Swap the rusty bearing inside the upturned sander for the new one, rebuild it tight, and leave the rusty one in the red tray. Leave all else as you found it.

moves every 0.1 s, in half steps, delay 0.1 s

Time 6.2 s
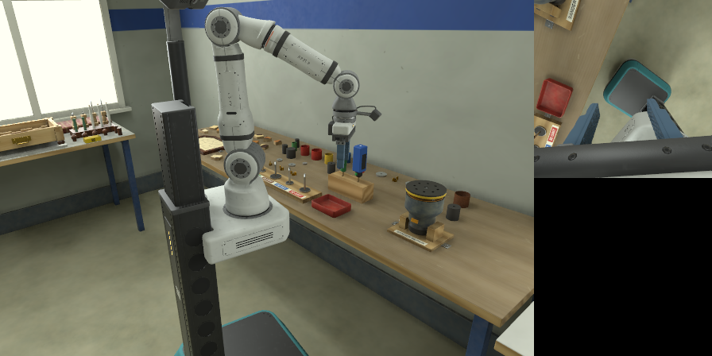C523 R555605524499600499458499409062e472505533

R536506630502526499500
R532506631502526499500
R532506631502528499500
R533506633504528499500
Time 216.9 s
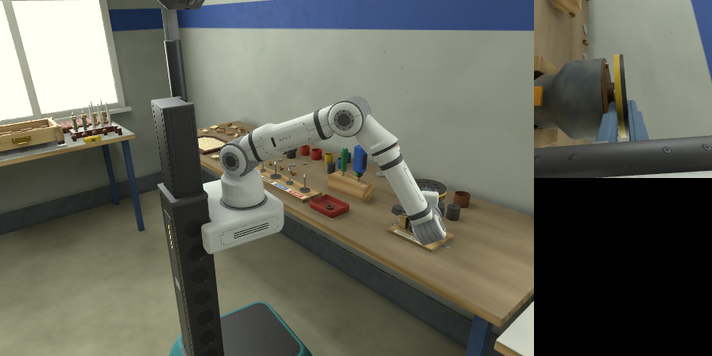C523 R622637526534499594500400499011e552564500

hold
R502502499
R502504499
hold
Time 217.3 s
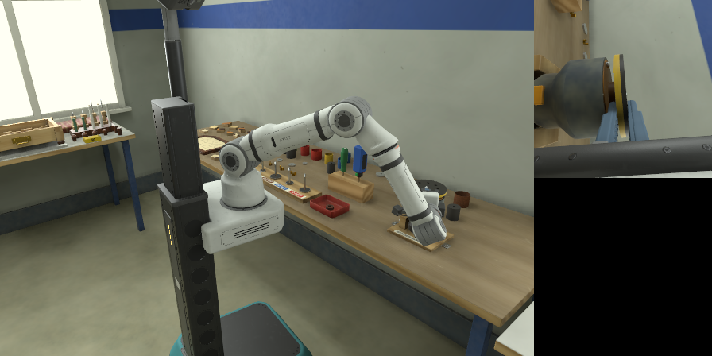C523 R622637526534499594500400499011e553564500

hold
hold
R498500501497500499510
R498498501497500499507
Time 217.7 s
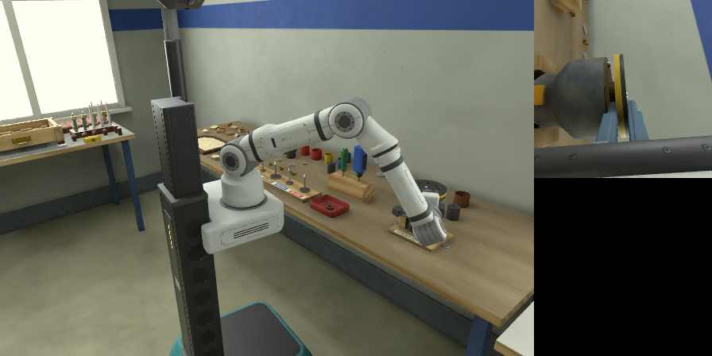C523 R622637526534499594500400499014e553564500

R500498500500500500500
hold
hold
hold
hold
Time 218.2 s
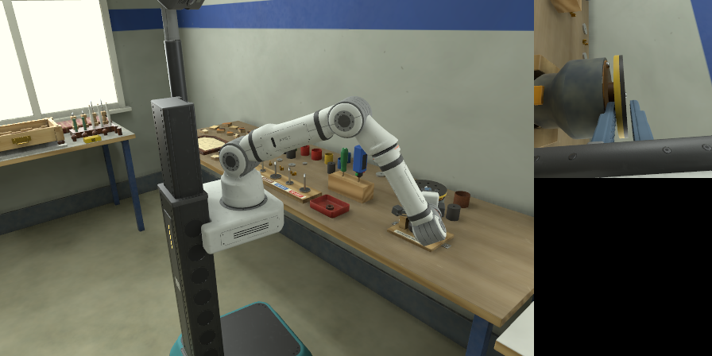C523 R622637526534499594500400499018e553564500

R493502479
R485500457
R478496432
R475484424
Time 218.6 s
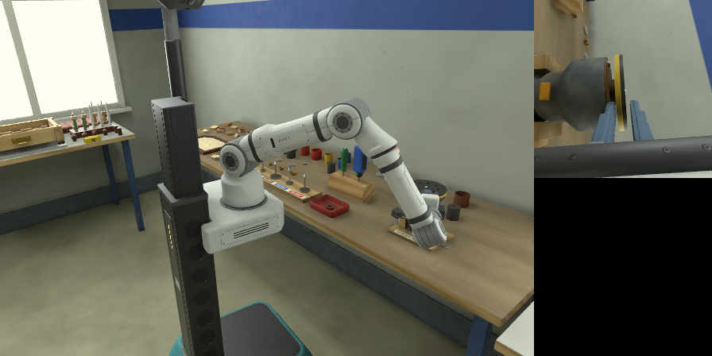C523 R619637518534499594500400499018e550565496

R480450443
R487416471
R493390492497496499500
R496384506497494497540
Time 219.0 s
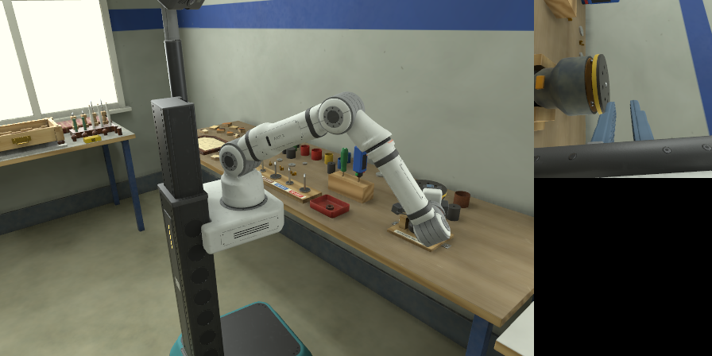C523 R616621510533500594500400500018e543556494

R501404538492488490540
R507434574490480483540
R512468606485472476538
R511494621482468473500
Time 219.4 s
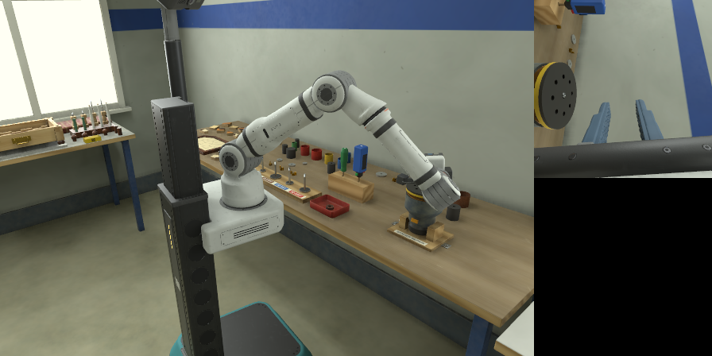C523 R618606524520504598487401507041e543546505

R503508620475460466500
R491510612471454461500
R483512595470452458500
R476512581470452458500
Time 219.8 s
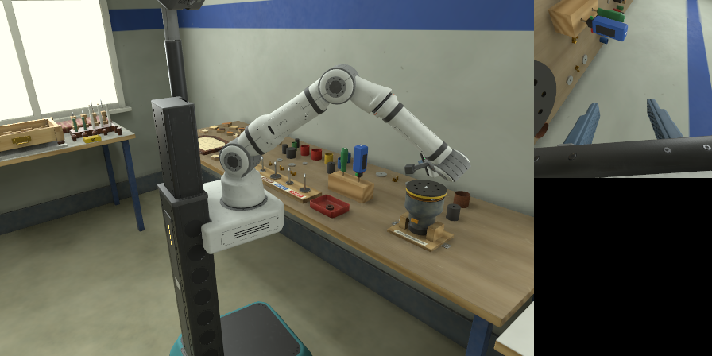C523 R617608548492523597457411517061e548544519

R471512568470450458500
R470510559470450458500
R468510554470452458500
R468510547468452458500
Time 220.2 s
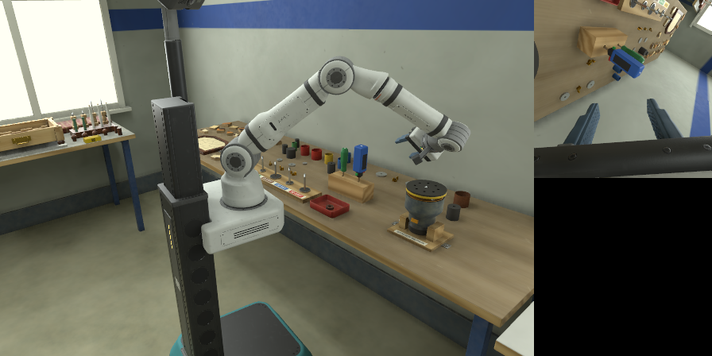C523 R611610561470550581426434513061e547539531

R467510544468450458500
R470512540470450458500
R471510538470452458500
R470508536470452458500
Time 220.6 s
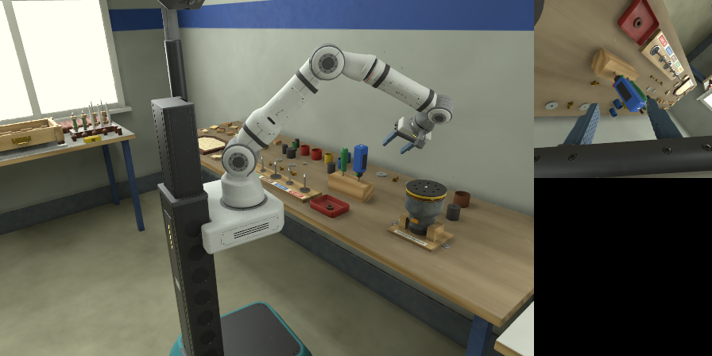C523 R604613570464577553408462493061e540530543

R470508536469450456500
R473508537467450456500
R473506544468452458500
R472506552471452460500
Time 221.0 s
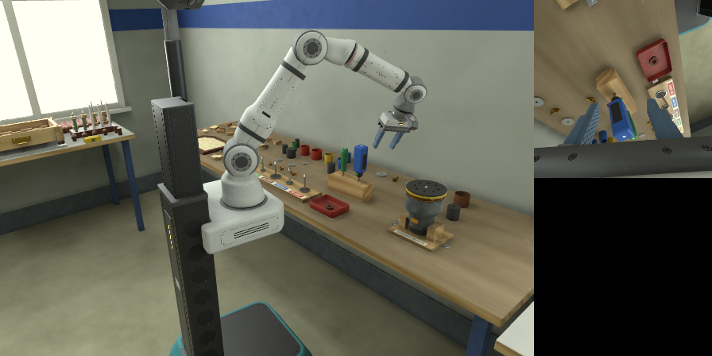C523 R598615579478595522408487464061e526520554

R471506572471456461500
R469506592475462464500
R468506607484474478500
R471508608495488491500
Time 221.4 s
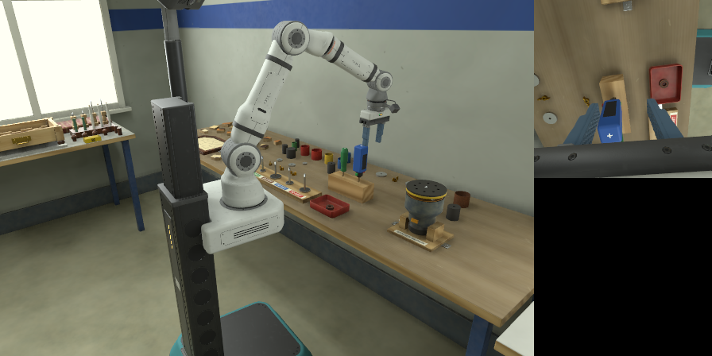C523 R592616598499600500420499440061e515516564

R480506588499498498500
R485504560
R493502528
hold
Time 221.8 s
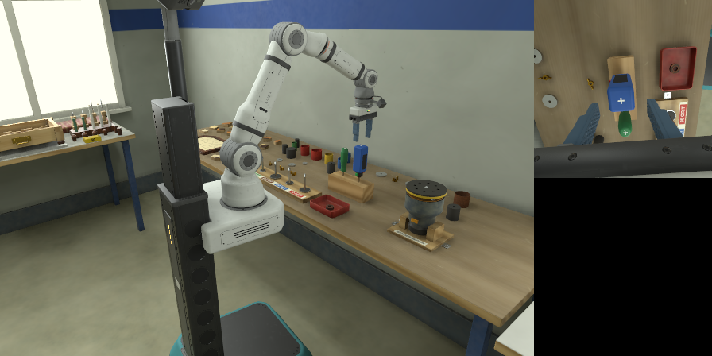C523 R589617612500600500421500439061e515517570

R500500500
hold
R500504500
R501524497
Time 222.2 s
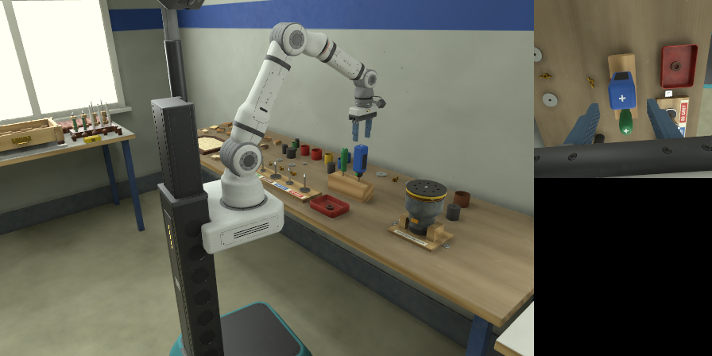C523 R589617612500600500420500439061e516517570

R503550497
R504584499
R502608499
R500596500
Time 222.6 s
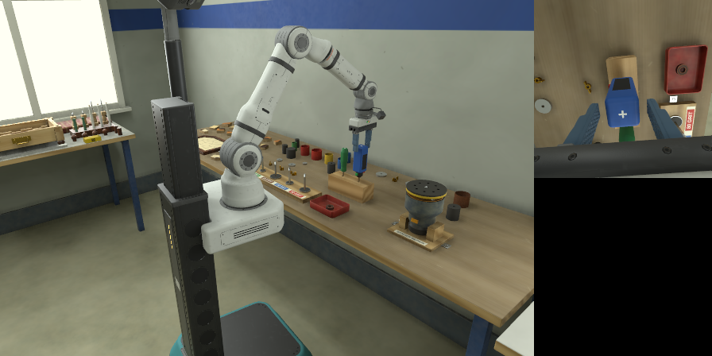C523 R589634611499600500420500439061e522522574

R500568500499500498460
R500532500499500498460
R498510501500500500460
R500500500502500499460
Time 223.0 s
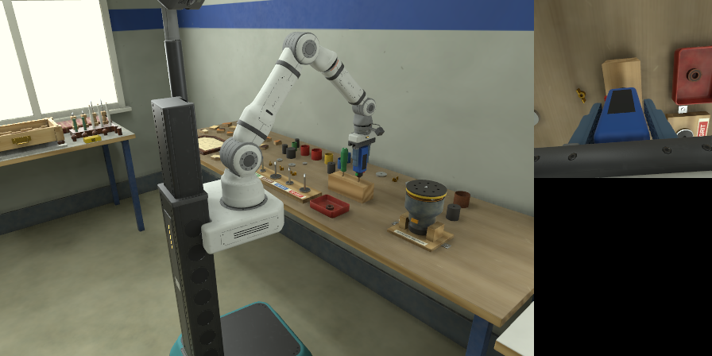C523 R589643611500600500420500439045e526525576

R500498500500500500460
R500498500500500500490
R500498500500500500490
R500498500500500500490
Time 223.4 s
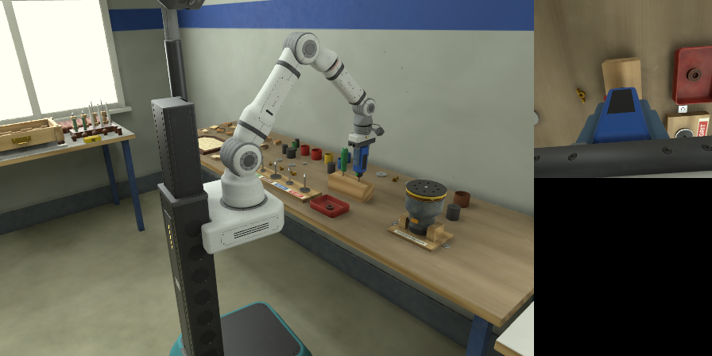C523 R589643611500600500420500439042e526525576

hold
hold
hold
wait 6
R499474498
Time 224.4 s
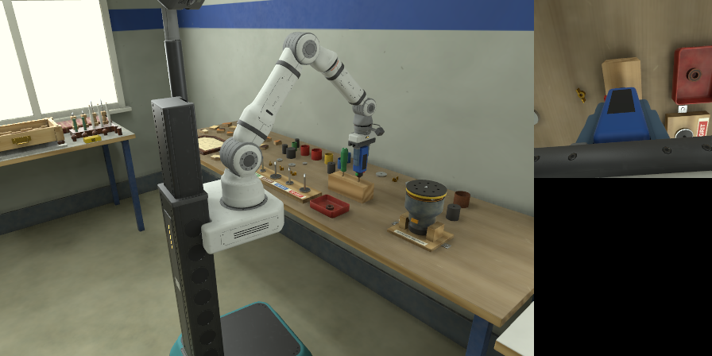C523 R589643611500600500420499439042e526525576

R499446498
R499410498
R498382501
R498364501
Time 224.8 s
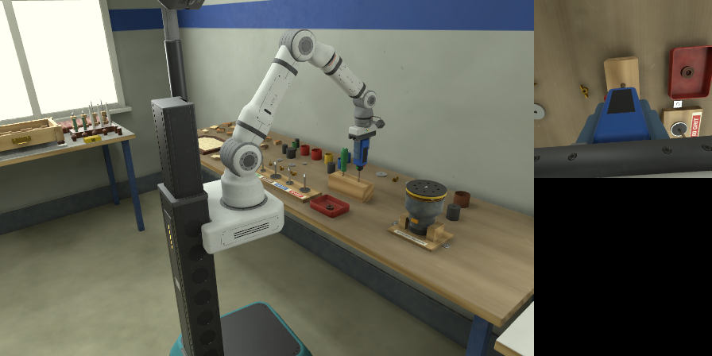C523 R589630611500600500420500439042e519520572

R499362498
R501366491
R508374480
R521404452
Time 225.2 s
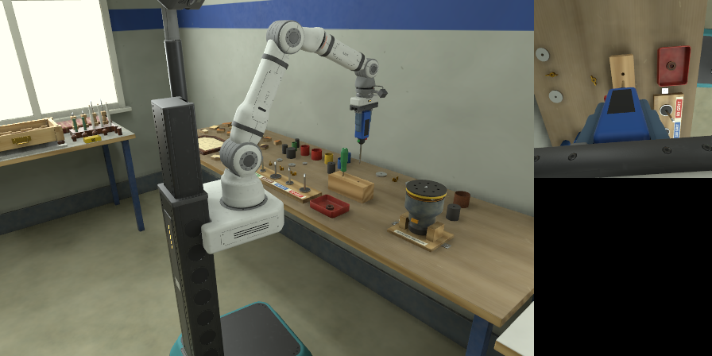C523 R589601610500600500420500439042e510514567

R538438421
R552474396
R558494384
R559502379499500498500
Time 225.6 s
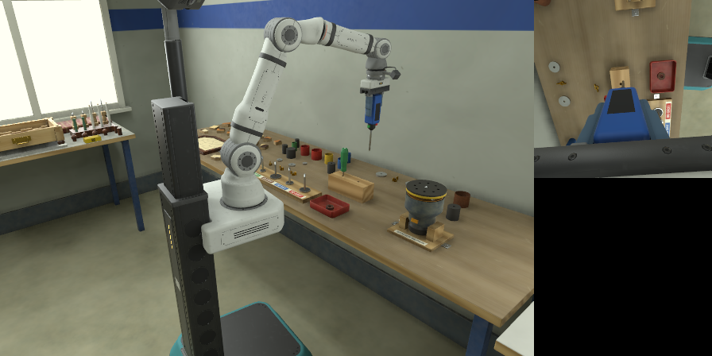C523 R598590592499600500420500439042e513514560

R558504377
R560504377
R560504377
R560504377
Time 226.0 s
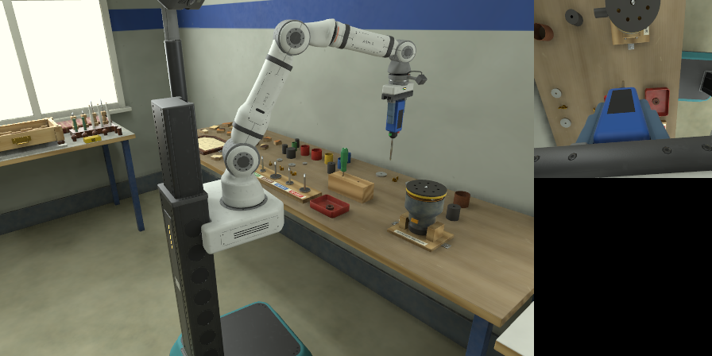C523 R611591566500600500420500439042e520517552

R559502379
R555502387
R547506400
R531514434
